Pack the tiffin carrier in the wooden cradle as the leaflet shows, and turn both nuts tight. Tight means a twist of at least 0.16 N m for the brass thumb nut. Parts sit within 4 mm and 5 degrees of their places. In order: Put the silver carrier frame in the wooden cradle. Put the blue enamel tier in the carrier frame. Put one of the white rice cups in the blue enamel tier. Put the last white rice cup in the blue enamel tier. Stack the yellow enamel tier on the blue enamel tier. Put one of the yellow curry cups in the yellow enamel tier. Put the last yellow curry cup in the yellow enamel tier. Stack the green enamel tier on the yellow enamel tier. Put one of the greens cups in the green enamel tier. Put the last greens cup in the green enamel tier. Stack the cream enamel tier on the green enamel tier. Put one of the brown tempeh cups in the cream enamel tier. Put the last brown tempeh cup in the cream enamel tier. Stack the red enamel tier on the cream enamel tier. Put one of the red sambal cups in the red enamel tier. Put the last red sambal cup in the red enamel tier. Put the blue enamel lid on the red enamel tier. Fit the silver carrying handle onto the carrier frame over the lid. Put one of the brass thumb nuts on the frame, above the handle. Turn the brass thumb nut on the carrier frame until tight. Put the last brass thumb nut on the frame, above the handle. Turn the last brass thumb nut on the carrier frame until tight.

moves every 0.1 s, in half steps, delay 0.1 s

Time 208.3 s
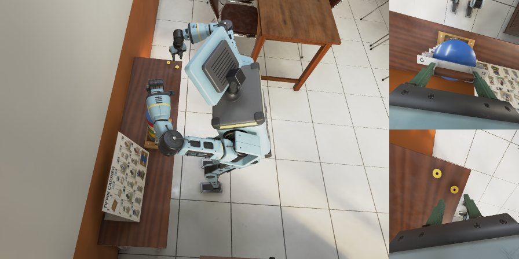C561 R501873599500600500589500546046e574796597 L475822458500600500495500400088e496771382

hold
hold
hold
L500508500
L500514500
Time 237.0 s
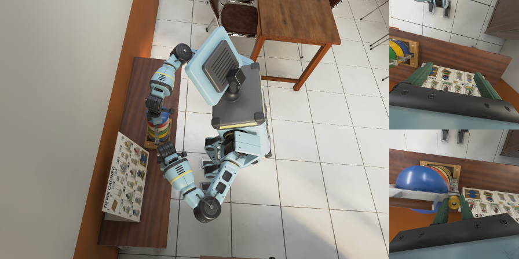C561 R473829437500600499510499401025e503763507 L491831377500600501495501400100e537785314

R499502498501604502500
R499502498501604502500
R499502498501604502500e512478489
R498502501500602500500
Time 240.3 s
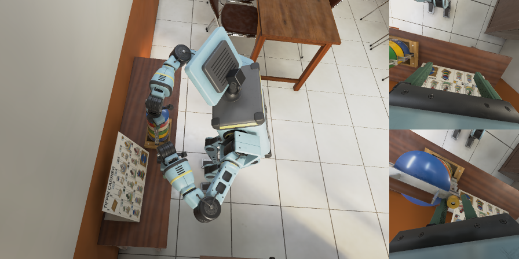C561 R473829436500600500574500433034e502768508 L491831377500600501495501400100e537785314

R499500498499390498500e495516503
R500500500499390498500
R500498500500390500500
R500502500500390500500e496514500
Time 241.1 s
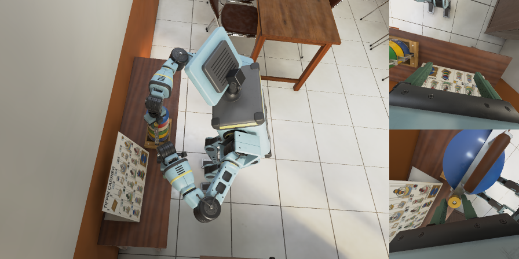C561 R473829436500600500561500579034e500775509 L491831377500600501495501400100e537785314

R500500500500390500500
R500502500500390500500e496510498
R500500500500390500500
R500498500500394500500
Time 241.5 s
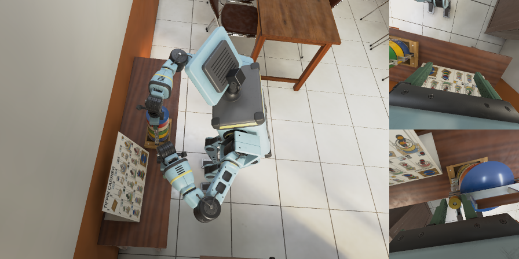C561 R473829436500600500473500596034e499777509 L491831377500600501495501400100e537785314

R500498500500428500500
R500500500500470500500
hold
R500500500500500500483
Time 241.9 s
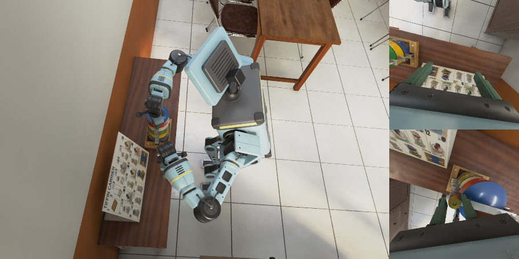C561 R473829436500600500452500588034e499779509 L491831377500600501495501400100e537785314

hold
hold
hold
R501500497500504500500e502494499
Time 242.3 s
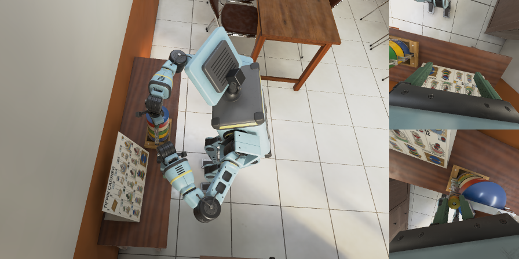C561 R473829437500600500452500588025e499779509 L491831377500600501495501400100e537785314

R502500499500536500500e503488501
R502502499500576500500
R501502497500598500500
R501502497500604500500e503488498
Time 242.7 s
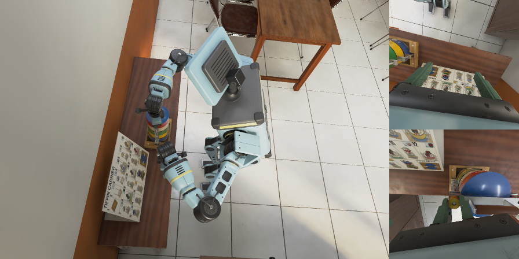C561 R473829437500600500497500600025e499777509 L491831377500600501495501400100e537785314

R501502497500606500500
R502502496500606500500
R502502496500604500500e504484500
R502502496500604500500
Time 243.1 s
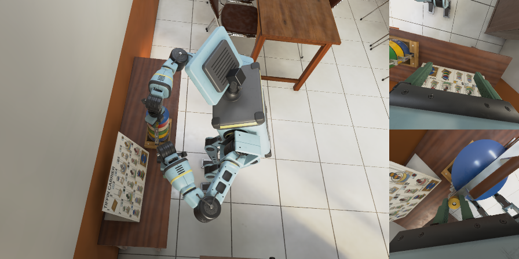C561 R473829437500600500575500566025e500774509 L491831377500600501495501400100e537785314

R502502495500604500500
R500502496500604500500e503488498
R500502496501606502500
R500502496501606502500
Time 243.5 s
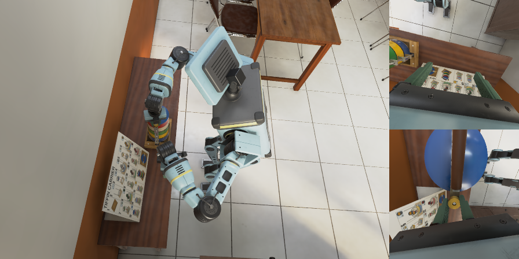C561 R473829437500600500600500493025e500771508 L491831377500600501495501400100e537785314

R500502496500604500500e504484495
R500502496498604501500
R499502494499606503500e509478495
R498502497501606502500
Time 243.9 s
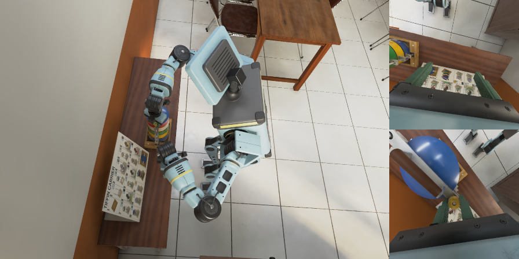C561 R473829437500600500573500432025e502767508 L491831377500600501495501400100e537785314

R498502497501604502500
R498502497499604503500e507480492
R498502497499606503500
R498502497501606502500e511476491
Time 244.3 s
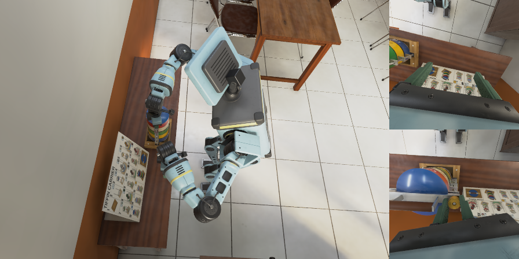C561 R473829437500600499503499400025e503764507 L491831377500600501495501400100e537785314

R497502499501604502500
R497502499501604502500e511476487
R497502499501606502500
R498502501501604502500e514474488
